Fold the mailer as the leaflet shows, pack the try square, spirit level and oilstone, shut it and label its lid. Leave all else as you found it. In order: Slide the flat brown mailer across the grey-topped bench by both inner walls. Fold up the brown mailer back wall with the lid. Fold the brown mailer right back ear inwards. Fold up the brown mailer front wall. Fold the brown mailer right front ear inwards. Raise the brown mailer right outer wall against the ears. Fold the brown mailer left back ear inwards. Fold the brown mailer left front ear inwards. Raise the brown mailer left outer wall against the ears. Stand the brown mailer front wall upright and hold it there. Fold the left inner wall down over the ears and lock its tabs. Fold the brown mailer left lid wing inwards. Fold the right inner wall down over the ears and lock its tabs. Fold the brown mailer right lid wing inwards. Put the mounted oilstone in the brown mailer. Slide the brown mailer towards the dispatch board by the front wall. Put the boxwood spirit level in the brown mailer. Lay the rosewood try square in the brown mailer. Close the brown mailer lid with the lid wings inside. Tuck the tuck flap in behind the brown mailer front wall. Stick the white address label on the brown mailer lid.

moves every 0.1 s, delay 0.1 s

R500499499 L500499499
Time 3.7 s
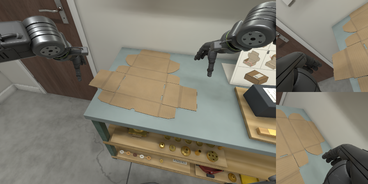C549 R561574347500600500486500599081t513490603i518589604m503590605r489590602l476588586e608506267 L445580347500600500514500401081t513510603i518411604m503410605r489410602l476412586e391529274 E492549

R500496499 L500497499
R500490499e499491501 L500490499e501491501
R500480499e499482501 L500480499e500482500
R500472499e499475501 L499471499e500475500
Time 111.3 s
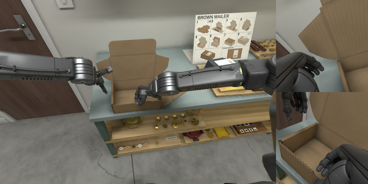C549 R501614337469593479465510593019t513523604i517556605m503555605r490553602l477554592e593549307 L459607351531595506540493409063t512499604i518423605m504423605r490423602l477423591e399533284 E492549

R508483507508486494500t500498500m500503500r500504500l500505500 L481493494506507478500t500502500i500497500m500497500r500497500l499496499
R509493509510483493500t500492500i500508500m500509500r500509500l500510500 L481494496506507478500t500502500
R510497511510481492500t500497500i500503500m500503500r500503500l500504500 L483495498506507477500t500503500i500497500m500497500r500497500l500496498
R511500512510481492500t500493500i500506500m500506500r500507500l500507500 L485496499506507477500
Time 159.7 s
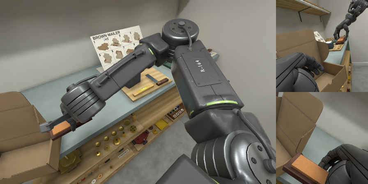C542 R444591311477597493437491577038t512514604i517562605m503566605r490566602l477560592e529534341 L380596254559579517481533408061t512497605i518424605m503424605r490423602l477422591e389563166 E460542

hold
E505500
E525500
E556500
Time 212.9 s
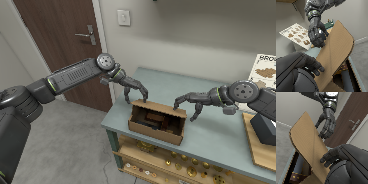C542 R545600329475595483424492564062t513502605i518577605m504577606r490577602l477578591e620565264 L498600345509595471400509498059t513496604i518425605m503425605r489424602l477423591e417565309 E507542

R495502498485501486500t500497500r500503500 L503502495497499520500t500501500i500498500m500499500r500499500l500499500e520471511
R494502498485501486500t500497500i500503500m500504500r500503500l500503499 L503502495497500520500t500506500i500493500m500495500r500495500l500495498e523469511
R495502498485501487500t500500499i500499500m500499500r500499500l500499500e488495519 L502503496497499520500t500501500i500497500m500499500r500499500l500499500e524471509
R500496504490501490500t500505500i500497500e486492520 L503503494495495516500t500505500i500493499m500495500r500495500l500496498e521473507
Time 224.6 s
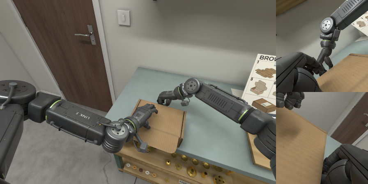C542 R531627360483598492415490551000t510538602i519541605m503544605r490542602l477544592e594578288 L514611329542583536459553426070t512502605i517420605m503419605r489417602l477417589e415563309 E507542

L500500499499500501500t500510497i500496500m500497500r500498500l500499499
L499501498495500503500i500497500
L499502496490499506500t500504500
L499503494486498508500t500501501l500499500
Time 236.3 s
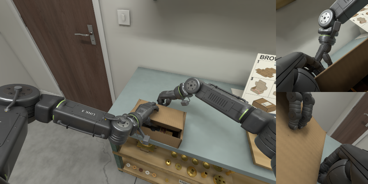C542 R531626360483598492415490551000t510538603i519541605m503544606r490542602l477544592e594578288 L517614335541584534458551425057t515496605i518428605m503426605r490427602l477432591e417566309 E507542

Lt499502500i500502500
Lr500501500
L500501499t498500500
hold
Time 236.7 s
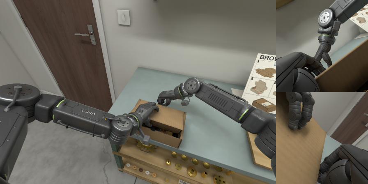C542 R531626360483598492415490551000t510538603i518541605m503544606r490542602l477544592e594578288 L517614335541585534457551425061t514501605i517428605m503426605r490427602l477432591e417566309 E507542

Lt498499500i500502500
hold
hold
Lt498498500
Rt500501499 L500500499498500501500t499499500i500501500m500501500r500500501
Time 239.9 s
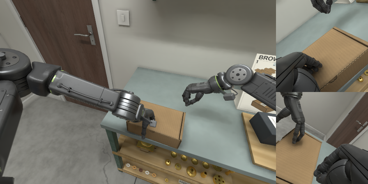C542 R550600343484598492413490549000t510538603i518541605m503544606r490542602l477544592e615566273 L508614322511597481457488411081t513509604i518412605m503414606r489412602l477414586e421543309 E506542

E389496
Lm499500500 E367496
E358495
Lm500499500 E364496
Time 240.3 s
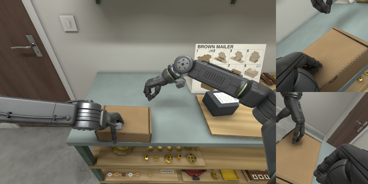C541 R485600352490598485401490498000t510538603i518541605m503544606r490542602l477544592e577566325 L460615313520597489508488401081t513509604i518412605m503414606r489412602l477414586e392543258 E475541

E384496
E416497
Lm500499499
hold
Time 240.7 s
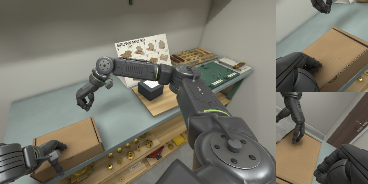C540 R437601335497598482410490458000t510538603i518541605m503544606r490542602l477544592e532566347 L430615289522597498547488413081t513509604i518412605m503413606r489412602l477414586e389544211 E452540

hold
Lm500499500
hold
Lm500498500
hold
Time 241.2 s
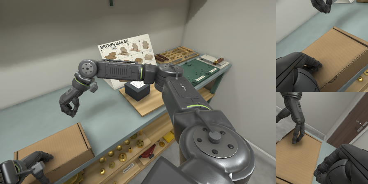C540 R434601334498598482411490456000t510537603i519542605m503544606r490542602l477544592e529566348 L429615287522597499549487414081t513509604i518412605m503412605r489412602l477414586e390544208 E450540

Rt500501499i500499500
Rt499493502i501510503m500504501r500498499
Rt497475504i503526504m500513503r502490489l503495496
Rt498462502i502540500m499532502r503486471l508486483
Rt502461498i500537496m502539499r502493460l506487467
Rt503472496m503528497r500502469l502495467 Lm501500500
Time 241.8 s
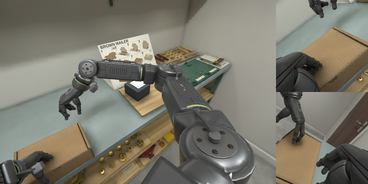C540 R434601334498598482411490456059t508503606i521576608m503573609r493528573l484530574e529566348 L429615287522597499549487414081t513509604i518412605m503412605r489412602l477414586e390544208 E450540

Ri499512497m503514498r499506483l499503477
Ri500507498m501507498r499503495l499503491
Rt501498500r499501498l499501497
Rl500500499 Lm499501500
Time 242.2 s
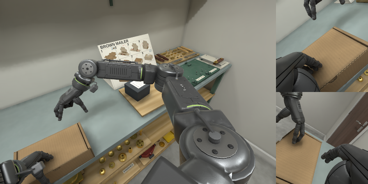C540 R434601334498598482411490456081t511488603i520589604m505589605r492533556l482532551e529566348 L429615287522597499549487414081t513509604i518412605m504412605r489412602l477414586e390544208 E450540

Rl500500499
R502498501500500503500t501505502i500496501m500495500 L500495499
R506497506499501509500t501511502i500490501m500489500 L499484499
R510495511498501516500t501513501i500488500m500487500 L492476498501501500500
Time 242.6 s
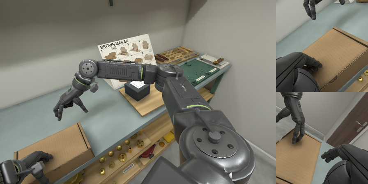C540 R435600334494598482411487456079t512493604i520584605m505584605r491533556l482532551e531567348 L429614287523597498549487414081t513509604i518412605m503412605r489412602l477414586e390543208 E450540

R513494513497501521500t501512500i500488500m500488500 L478475498503503502500
R514493515497501523500t500510500i500489500m500488500 L462480497506504503500
R513494515497501523500t500512500i500487500m500488500 L449486496508505505500
R512494515497501522500t500513500i500488500m500488500 L441490494510506505500e496502459
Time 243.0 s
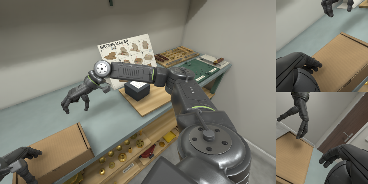C540 R438598339470593478417463458048t513508605i520568605m505569605r491533556l482532551e542571346 L418606287520598503546493411081t513509604i518412605m503413605r489412602l477414586e388540199 E450540

R512495515497501522500t500511500i500489500m500489500 L439491490510506506500
R512495515497501522500t500509500i500495500m500495500 L440491486511507506500
R513495515497501523500t500503500i500497500m500496500 L442490479511507506500
R512495515497501523500t500500499m500499500 L445490471511507506500
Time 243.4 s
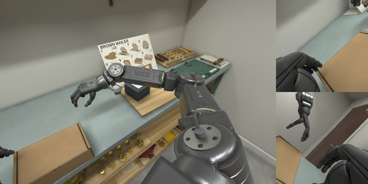C540 R442596346444579475431439461027t513520605i520559605m505558605r491533556l482532551e550575344 L395603282513598515537509408081t513509604i518412605m503413605r489412602l477414586e388542184 E450540

R512495515497501523500t501508498i500494499m500495499r500501499l500501498 L449490463511506507500e508507449
R511495515497501522500t500502500i500499500m500499500l500500499e506529488 L453490458511507507500t500493501i500504501m500505500r500505500l500499500
R512495515497501522500t501509499i500496499m500496499r500500499l500500499e502534486 L456490454512508507500t500492501i500505501r500506500
R512496515497501522500t499497501i500502501m500502501r500500501l500500501e498538484 L458490453513508507500m500505500r500506500l500501501
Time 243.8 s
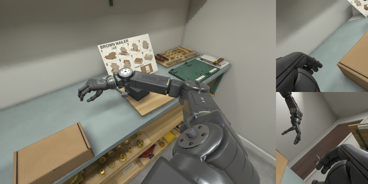C540 R445594351427563473447423464019t513524604i520556605m505556605r491534555l482533549e554583340 L380600271509596525530522407074t513503605i518416606m503416605r489416602l476412586e392545166 E450540

R512496515497501522500i500502500r500500501e493539483 L461489453513508508500t500496500i500504500m500505500r500506500l500503501
R510497513498501520500e491534485 L465490456512508508500t500497499m500505500r500506500l500503502
Rt500498500m500501500e492523490 L472491463510507507500t500497499i500503499m500505500r500506500l500501500
R503500503 L481494473508505505500t500495500i500503499m500505500r500506500l500499500
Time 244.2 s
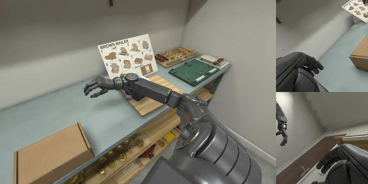C540 R448592356414544473466412467024t512521604i520557605m505558605r491534556l482533550e552594335 L367596255503592540518539410063t513498604i517421605m503423605r489424602l477416588e398552151 E450540

L490496485505503503500t500494500i500504499m500505500r500506500
L496498493t500494500i500506500m500505500r500505500
Lt500495500i500507500m500505500r500505500l500501500
Lt500495500i500507500m500505500r500505500l500503502
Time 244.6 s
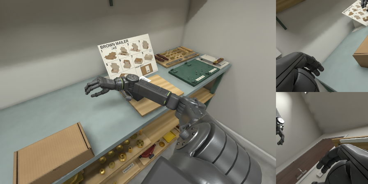C540 R448592356414543473466412467025t513521604i520557605m505558605r491534556l482533550e552595335 L365595253502591542516542410050t513491604i517429605m503429605r490431602l476415587e400554148 E450540

Lt500495500i500506500m500505500r500505500l501500500
Lt500495500i500506500m500505500r500505500l500498499
Li500505500m500505500r500505500l500499500
L502500500t500497500i500505500m500505500r500505500l500504502
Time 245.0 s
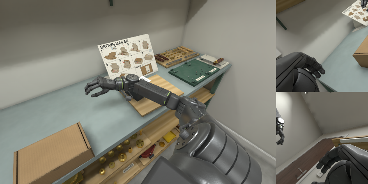C540 R448592356414543473466412467025t513521604i520557605m505558605r491534556l482533550e552595335 L365595253502591542516542410039t513486604i517435605m503434605r490436602l477415587e400554148 E450540

Lt500497500i500504500m500505500r500505500
Lt500497500i500504500m500505500r500505500
Lt500497500i500504500m500505500r500505500l500503501
Lt500497500i500504500m500505500r500505500l500503501
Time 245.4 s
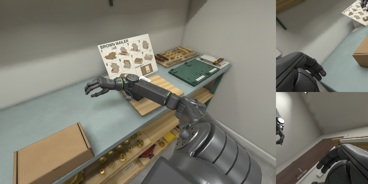C540 R448592356414543473466412467025t513521604i520557605m505558605r491534556l482533550e552595335 L365596253502591542516542410030t513483604i517440605m503441605r490442602l477419590e400554148 E450540

Lt500497500i500504500m500505500r500505500
Lt500497500i500504500m500505500r500505500l500505502
Lt500497500i500504500m500505500r500505500l500510502
Lt500497500i500504500m500505500r500505500
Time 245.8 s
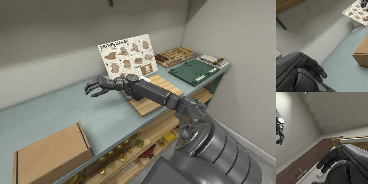C540 R448592356414543473466412467025t513521604i520557605m505558605r491534556l482533550e552595335 L365596253502591542516542410021t513480604i517445605m503447605r490449602l477426592e400554148 E450540

Lt500497500i500504500m500505500r500505500
Lt500496500i500504500m500505500r500505500l500503500 B500499500
Li500504500m500505500r500505500l500503500 B499494500
Lt500496500i500504500m500505500r500505500l500503500 B498485500
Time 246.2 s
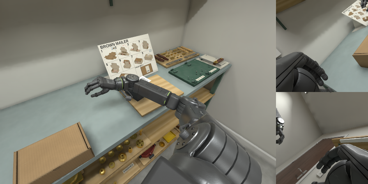C540 R448592356414544473466412467025t513521604i520557605m505558605r491534556l482533550e552595335 L365596253502590542516542410012t513476604i517450605m503453605r490455602l477433592e400554149 E450540

Lt499496500i500504500m500505500l500503500 B497475499
R504500502499500501500 Lt499496500i500504500l500503500 B496465499
L504498503t500496500i500504500l500503500 B495457499
Lt500495500i500505500l500504500 B494449499
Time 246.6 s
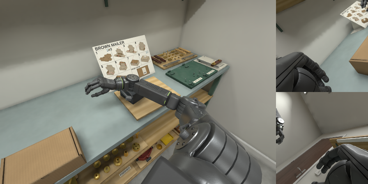C540 R448592356414543473466412467025t513521604i520557605m505558605r491534556l482533550e552596335 L365596253502591542516542410003t512472604i517455605m503458605r490458602l476437592e400554149 E450540

Lt500495500l500504500 B493443499
Lt500495500l500504500 B492437498
Lt500495500l500505500 B492433498
Lt500498499i500502499m500501499l500507500 B492431498
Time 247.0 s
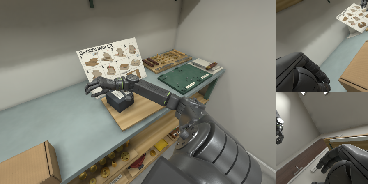C540 R448592356414543473466412467025t513521604i520557605m505558605r491534556l482533550e552596335 L365596253502590542516542410000t512467605i517457606m503458605r490458602l476442592e400554149 E450540

Lt501488495i500507497m500503498l501511500 B492430499
Lt501489496l501512500 B491429499
Lt501496499i500503499m500501500 B491430498
B492434498
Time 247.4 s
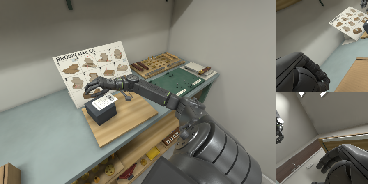C540 R448592356414543473466412467025t513521604i520557605m505558605r491534556l482533550e552596335 L365596253502591542516542410000t512464604i518458605m503459605r490458602l477455592e400554148 E450540

B493438498
B493444499
B494450499
B495458499
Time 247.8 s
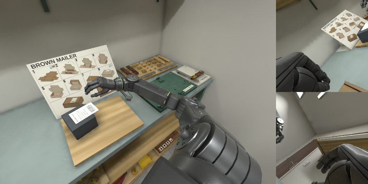C540 R447592355414543473467411468025t513521604i520557605m505558605r491534556l482533550e549596333 L365595253502591542516541410000t512465604i518458605m503459605r490458602l477456592e397554146 E450540

B496467499
B497476499
B498485500
hold
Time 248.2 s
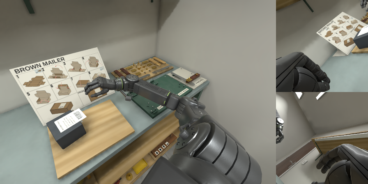C540 R447592355414543473467412468025t513521604i520557605m505558605r491534556l482533550e551596334 L365595253502591542516541410000t512465604i518458605m503459605r490458602l477456592e399554148 E450540

hold
hold
hold
hold
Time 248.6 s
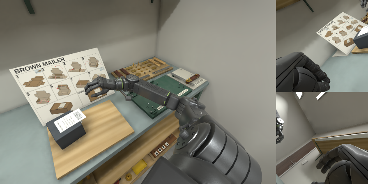C540 R448592356414543473466412467025t513521604i520557605m505558605r491534556l482533550e552596335 L365596253502591542516542410000t512465604i518458605m503459605r490458602l477456592e400554149 E450540

R499515503500499500500e489512495
R496530504e479524490
R492545504500498500500e469534484
R490550501500498500500e467532483
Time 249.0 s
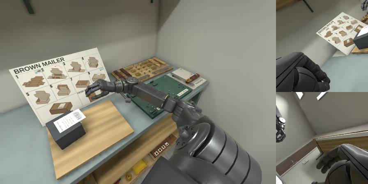C540 R446602357414543471467412467025t513521604i520557605m505558605r491534556l482533550e546602332 L365596253502591542516542410000t512465604i518458605m503459605r490458602l477456592e400554148 E450540

R489547497
R490538493
R493523493
hold
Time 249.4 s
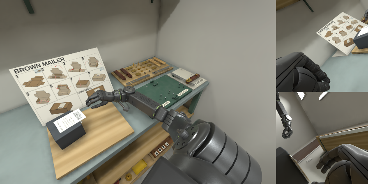C540 R443614355414542470468411467025t513521604i520557605m505558605r491534556l482533550e539609327 L365596253502591542516542410000t512465604i518458605m503459605r490458602l477456592e400554148 E450540

hold
R501500499
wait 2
R493499492
R486499485
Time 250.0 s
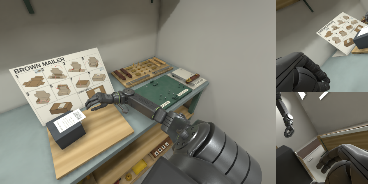C540 R442615355415543471467412467025t513521604i520557605m505558605r491534556l482533550e539609327 L365596253502591542516542410000t512465604i518458605m503459605r490458602l477456592e400554148 E450540

R482499481
R483499482
R486499484
R488499486
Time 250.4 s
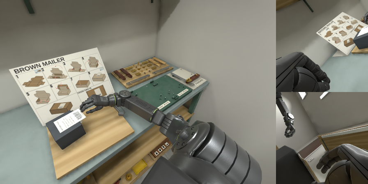C540 R436614349415543470467412467025t513521604i520557605m505558605r491534556l482533550e536611325 L365596253502591542516542410000t512465604i518458605m503459605r490458602l477456592e400554148 E450540

R492500490
hold
hold
Rt500503500i500498500m500497500
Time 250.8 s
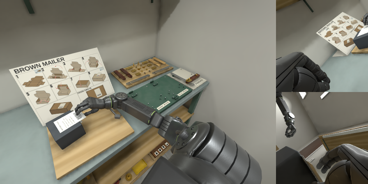C540 R434615346415543471467412466025t513521604i520557605m505558605r491534556l482533550e536612324 L365596253502591542516542410000t512465604i518458605m503459605r490458602l477456592e400554148 E450540

Rt500505500i500496500m500495500
Rt500505500m500495500
R501499500t500504500i500496500m500495500
Rt500504500i500496500m500495500
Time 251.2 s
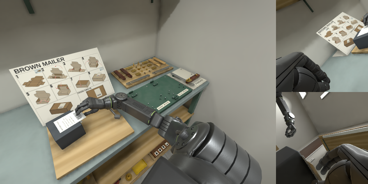C540 R434615346415543471467412467016t513525604i520554605m505553605r491534556l482533550e535612324 L365596253502591542516542410000t512465604i518458605m503459605r490458602l477456592e400554148 E450540

Rt500504500i500496500m500495500
Rt500504500i500496500m500494500
Rt500504500i500496500m500494500
Rt500504500i500496500m500494499
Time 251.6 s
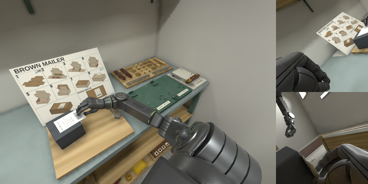C540 R434614346415543471467412467006t513530604i520549605m505546606r491534556l482533550e535612324 L365596253502591542516542410000t512465604i518458605m503459605r490458602l477456592e400554148 E450540

Rt500504500i500496500
Rt500501500i500495500m500499500
Rt500503499i500499500m500498499
Rt501509497i499497498m500495497r500500498l501500499
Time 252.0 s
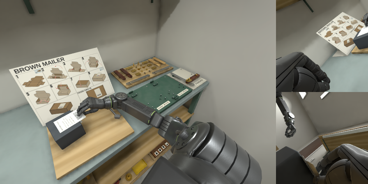C540 R434614346415543471467412467001t513531605i520546606m505544606r491534556l482533550e535612324 L365596253502591542516542410000t512465604i518458605m503459605r490458602l477456592e400554148 E450540

Rt501514494i498495497m499493496l501500498
Rt501515494i498493497m499492496r500500497
Rl501500498
Rt502513495r500500498l501500498
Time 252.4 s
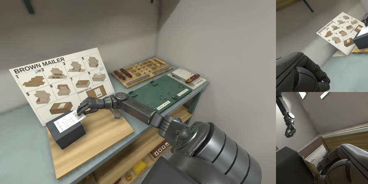C540 R434614346414543471468412467000t513534604i519545605m505544605r491534553l482533548e535612325 L365596253502591542516542410000t512465604i518458605m503459605r490458602l477456592e400554149 E450540

Rm499491495r500500498
Rt502512495r500500498l500500498
Rr500500498l500500498
Rr500500498
hold
Rr500501498l500501498 Lt500497499i499503499
R501496500 L504499492
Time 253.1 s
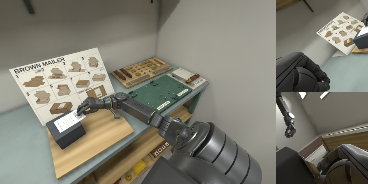C540 R434614346414543470468412467000t513534604i519545605m504543605r492534550l482533545e535612325 L365596253502591542516542410000t512465604i518458605m503459605r490458602l477456592e400554149 E450540

R500488499e504495505 L508498479
R500479499e506492507 L514497463t501497499
R500472498t501511496r500501499l500501499 L518496449
R501466498t500508497i499495498m501494497 L522495440
